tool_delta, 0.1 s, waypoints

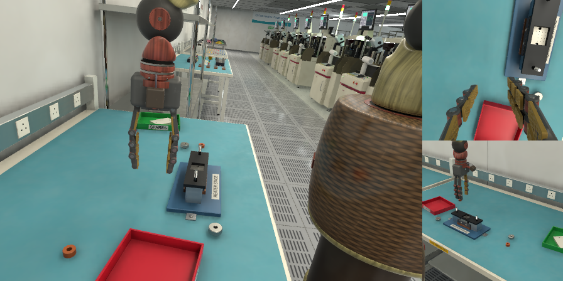R -95 275 523, -2 100 -1, 99 2 13, 59. Camera 1257, 4 38 92, 99 -11 0

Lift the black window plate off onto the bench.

R562569498499500509508
